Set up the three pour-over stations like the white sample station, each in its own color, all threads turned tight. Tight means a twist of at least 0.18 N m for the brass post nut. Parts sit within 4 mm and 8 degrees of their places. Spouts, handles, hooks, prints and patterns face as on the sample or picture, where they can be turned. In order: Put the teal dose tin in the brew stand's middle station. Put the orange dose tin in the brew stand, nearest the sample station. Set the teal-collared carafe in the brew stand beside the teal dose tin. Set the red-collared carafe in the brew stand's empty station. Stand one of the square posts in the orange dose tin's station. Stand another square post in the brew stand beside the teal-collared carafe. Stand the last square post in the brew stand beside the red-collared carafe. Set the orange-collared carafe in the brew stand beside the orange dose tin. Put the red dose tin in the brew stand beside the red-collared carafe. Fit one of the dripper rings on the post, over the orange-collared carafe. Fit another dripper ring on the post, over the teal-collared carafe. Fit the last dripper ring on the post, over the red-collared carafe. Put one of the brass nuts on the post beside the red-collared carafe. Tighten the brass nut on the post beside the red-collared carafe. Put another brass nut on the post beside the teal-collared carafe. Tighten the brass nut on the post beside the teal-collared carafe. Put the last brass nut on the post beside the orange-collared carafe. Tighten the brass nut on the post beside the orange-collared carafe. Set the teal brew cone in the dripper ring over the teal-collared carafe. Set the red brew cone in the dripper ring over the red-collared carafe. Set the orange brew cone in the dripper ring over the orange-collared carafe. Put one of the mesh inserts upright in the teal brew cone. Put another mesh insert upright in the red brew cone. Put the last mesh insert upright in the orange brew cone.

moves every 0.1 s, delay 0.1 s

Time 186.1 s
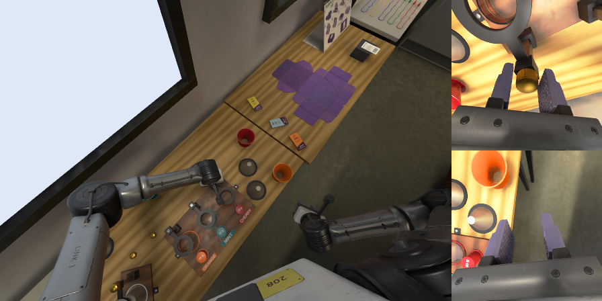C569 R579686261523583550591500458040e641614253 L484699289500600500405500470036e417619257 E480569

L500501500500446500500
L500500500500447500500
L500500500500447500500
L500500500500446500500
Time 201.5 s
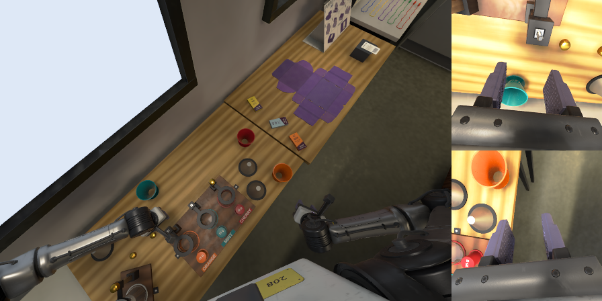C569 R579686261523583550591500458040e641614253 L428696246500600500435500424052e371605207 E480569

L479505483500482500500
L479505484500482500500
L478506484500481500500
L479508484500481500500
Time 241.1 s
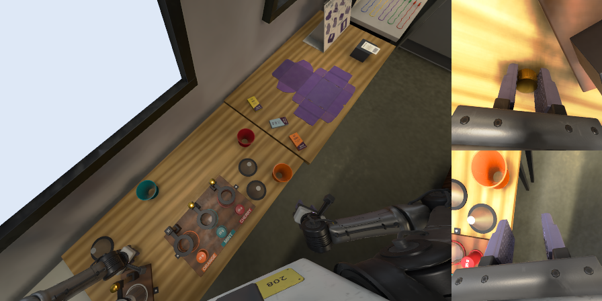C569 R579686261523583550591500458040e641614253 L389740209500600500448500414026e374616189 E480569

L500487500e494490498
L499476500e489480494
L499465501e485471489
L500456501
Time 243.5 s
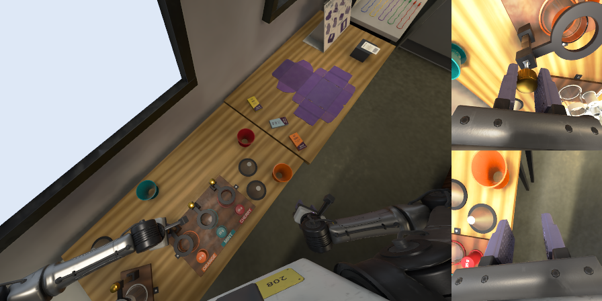C569 R579686261523583550591500458040e641614253 L440691238500600500524500403026e374614201 E480569

L500505500
L500508500
L500509499
L500509499500500501500
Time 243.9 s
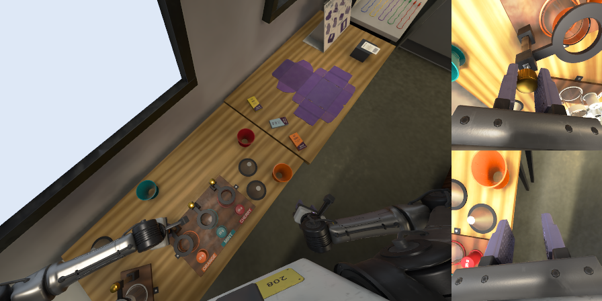C569 R579686261523583550591500458040e641614253 L440694238500600500524500403026e375615201 E480569

L500509500
L500508500
L500507500
hold
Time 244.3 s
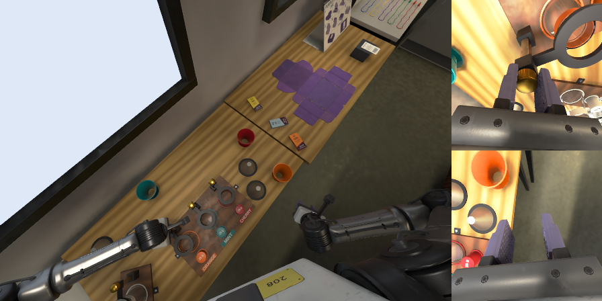C569 R579686261523583550591500458040e641614253 L440698238499600500524500403026e376617201 E480569

hold
L500502500500522500500
L500502499500545500500
L500502499500554500500e496488519
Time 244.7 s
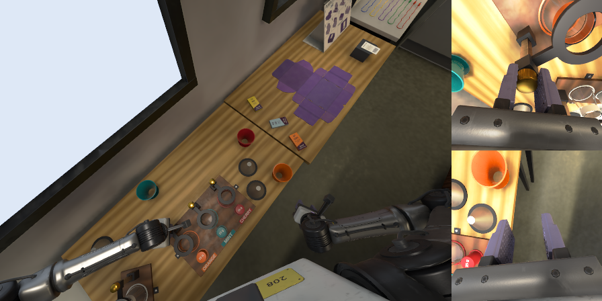C569 R579686261523583550591500458040e641614253 L440698238499600500502500400026e376616202 E480569

L500502499500554500500
L500502500500555500500
L500502500500555499500
L500501500500555499500
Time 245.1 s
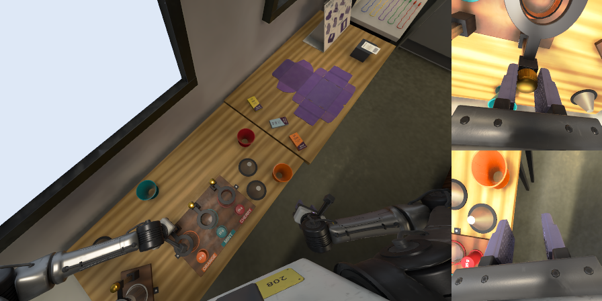C569 R579686261523583550591500458040e641614253 L440698238499600501423500436026e374610212 E480569

L500501499500555500500e501485525
L500501499500555500500e501488520
L500501500500555499500e500494508
L500501500500554499500e500500499
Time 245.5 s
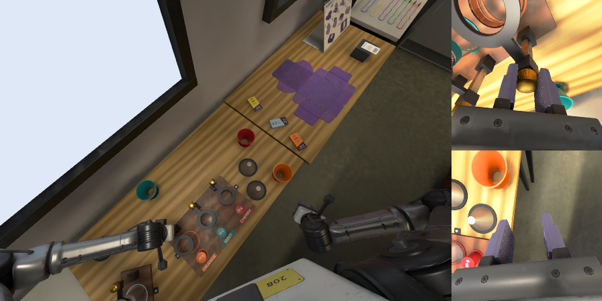C569 R579686261523583550591500458040e641614253 L439698238500600501401500512026e374605219 E480569

L500501500500554500500e501498503
L500501500500555500500
L500501500499551500500
L500501500499532500500
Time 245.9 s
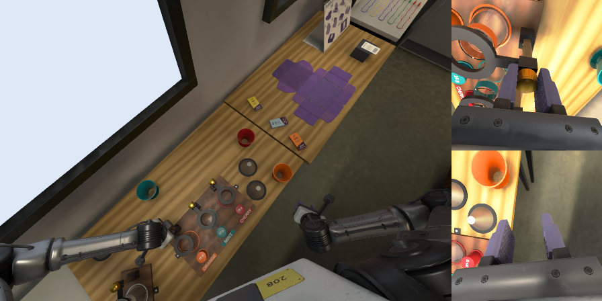C569 R579686262523583550591500458040e641614253 L439698238500600501439500579026e376602225 E480569

hold
hold
hold
L500501499500500500510
hold
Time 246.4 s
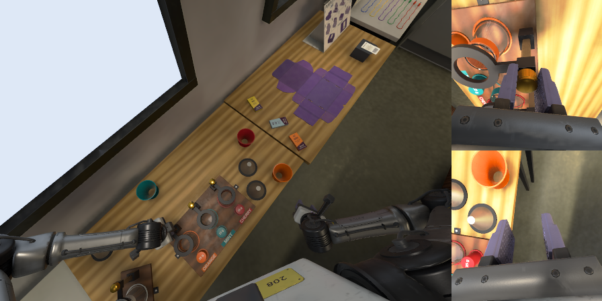C569 R579686261523583550591500458040e641614253 L439698238500600500447500585026e376601227 E480569

hold
hold
L501501500
hold
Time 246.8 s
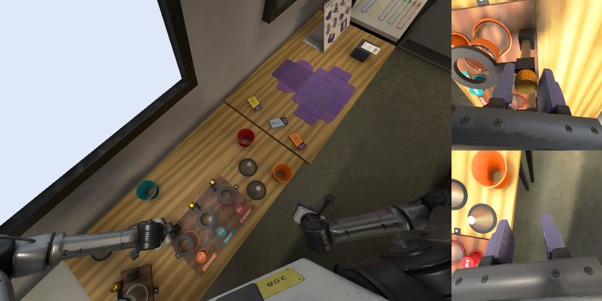C569 R579686261523583550591500458040e641614253 L439698238500600500448500585036e376601227 E480569

L500500500500496500500
L500500500500477500500
L500500499500457500500
L500500499500448500500
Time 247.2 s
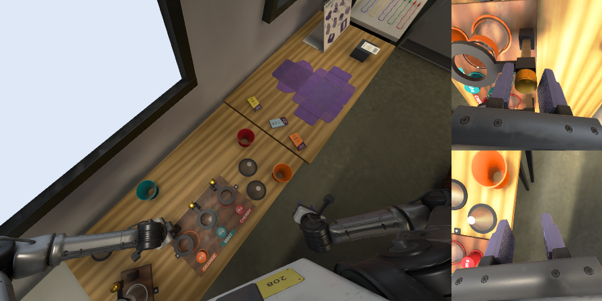C569 R579686262523583550591500458040e641614253 L439698238500600500436500577036e375603225 E480569

L500500500500446500500
L501500501500446500500
L501500500500446500500
L500500500500446500500
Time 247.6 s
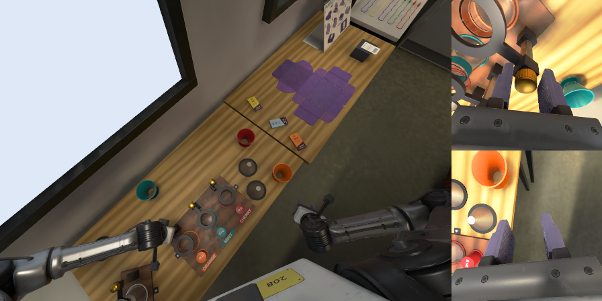C569 R579686261523583550591500458040e641614253 L439698238500600500400500499036e374611211 E480569

L500500500501445500500
L500500500501445500500
L501500500500446500500
L500500500500447500500
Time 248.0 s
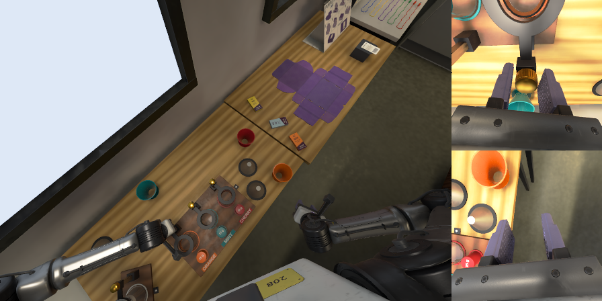C569 R579686261523583550591500458040e641614253 L440698238500600501432500426036e376616202 E480569

L500500501500446500500
L500500500500446500500
L501500500500446500500e505510487
L500500500500446500500
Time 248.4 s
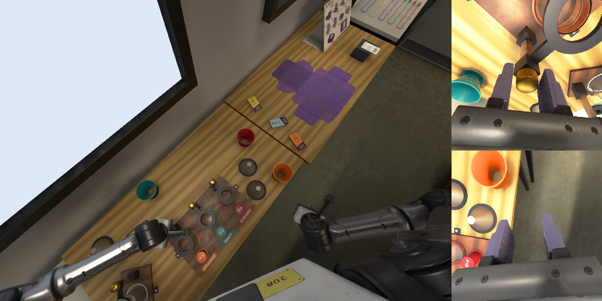C569 R579686261523583550591500458040e641614253 L440698238499600500506500400036e378621195 E480569

L500500501500446500500
L500500500500446500500
L500500501500446500500
L500500501500446500500
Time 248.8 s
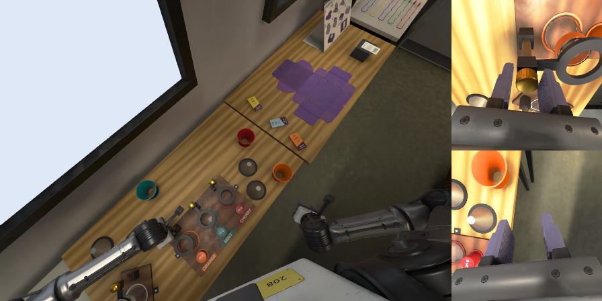C569 R579686261523583550591500458040e641614253 L440698238500600499576500435036e381625188 E480569

L500500500500446500500
L499500499500446501500e509509486
L499500500500446501500
L500500501500446500500
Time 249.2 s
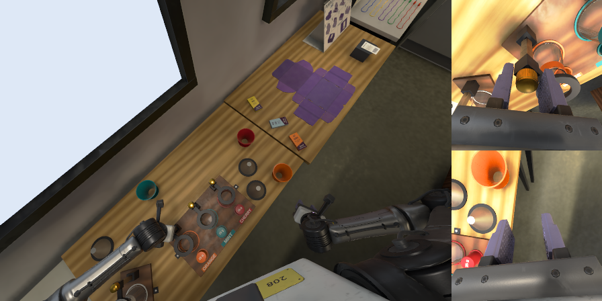C569 R579686261523583550591500458040e641614253 L439698238500600499600500501036e384628183 E480569

L501500500500446500500
L499500499500446500500
L500500499501446500500e515511483
L500500499500446500500
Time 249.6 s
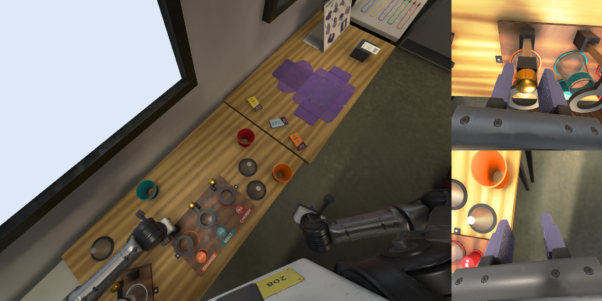C569 R579686261523583550591500458040e641614253 L439698238501600499561500579036e391635174 E480569

L500500500500449500500
L500500500500468501500
L500500500
L499500501500499500500
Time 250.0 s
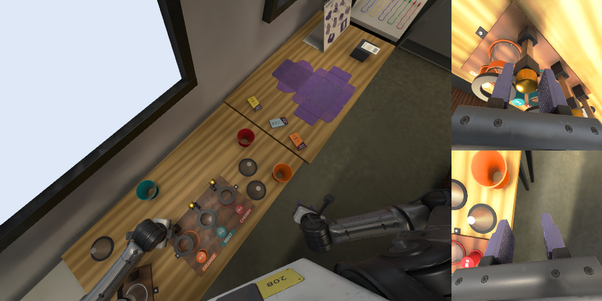C569 R579686261523583550591500458040e641614253 L439698238501600499507501600036e397638170 E480569

L499500500500500500464
hold
hold
hold
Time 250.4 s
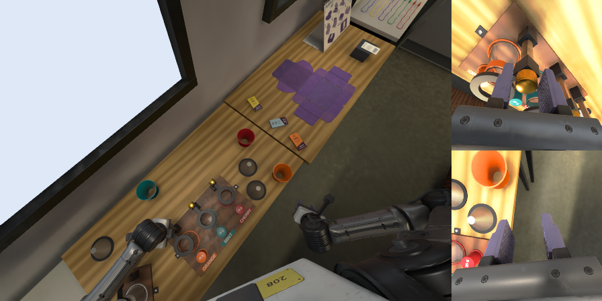C569 R579686261523583550591500458040e641614253 L439698238501600499506501600036e396638169 E480569

hold
hold
L500500500500504500500
L501500501500523500500
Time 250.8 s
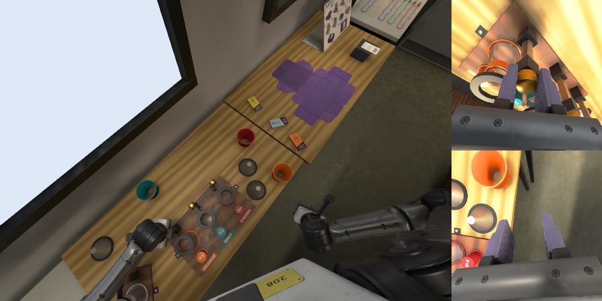C569 R579686261523583550591500458040e641614253 L439698238500600499507501600026e396638169 E480569

L501500501500543500500
L500500501500552499500e479485519
L501500500500553499500
L501500500500554499500
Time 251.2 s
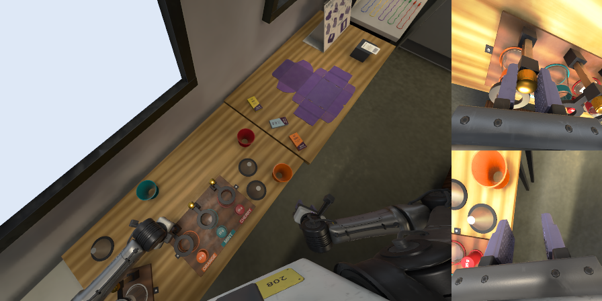C569 R579686261523583550591500458040e641614253 L439698238500600499564501577026e389633177 E480569

L501500500500554500500
L501500500500554500500
L501500500500554499500
L501500499500554499500e488487518
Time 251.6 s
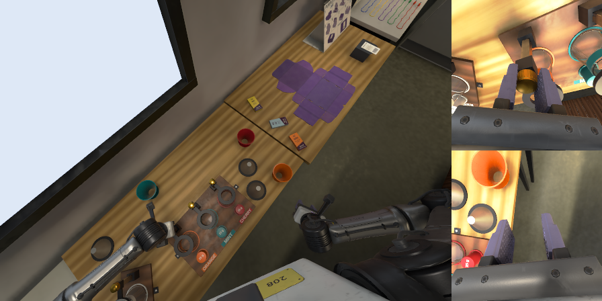C569 R579686261523583550591500458040e641614253 L439698238499600499600501507026e384628184 E480569

L501500499500554500500
L500500499500554500500
L500500499499554500500
L500500500499555500500
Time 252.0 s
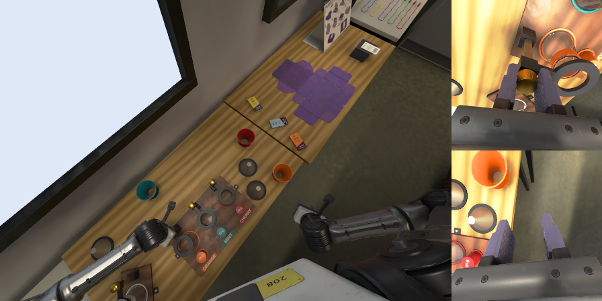C569 R579686261523583550591500458040e641614253 L440698238499600500581501441026e380625189 E480569

L500500500499555500500
L500500499500554500500
L500500499500554500500
L500500499499554500500e494488519
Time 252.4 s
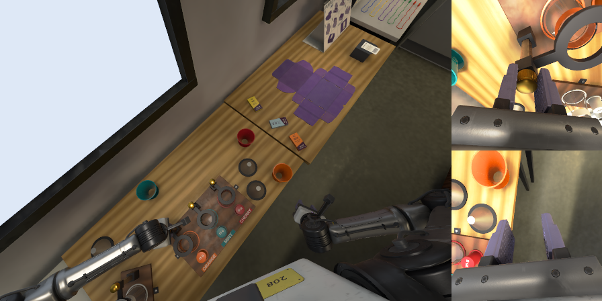C569 R579686261523583550591500458040e641614253 L440698238499600501502501400026e377619197 E480569

L500500500499554500500
L500500500500554500500
L500500499500554500500
L500500500500554500500
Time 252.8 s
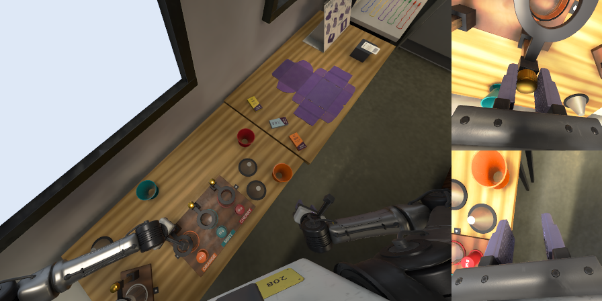C569 R579686261523583550591500458040e641614253 L440698238500600501437500422026e375615203 E480569

L500500500500554500500
L499500500500554500500
L500500500500554500500e499485524
L500500501500554500500
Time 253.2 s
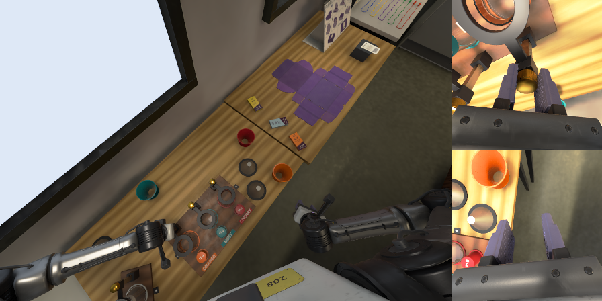C569 R579686261523583550591500458040e641614253 L439698238500600501400500492026e374610210 E480569

L500500501500554500500
L500501501500555500500
L500501501500551500500
L501500500500532500500
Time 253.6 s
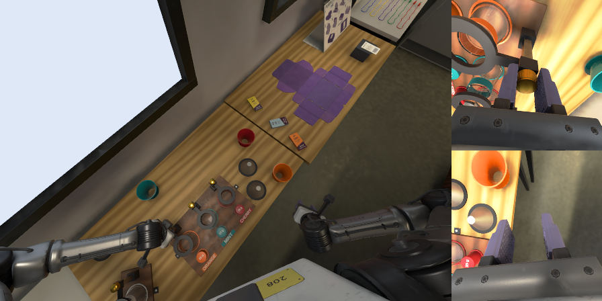C569 R579686261523583550591500458040e641614253 L439698238501600500433500574026e375602225 E480569

L501500500
hold
hold
L501500500500500500510
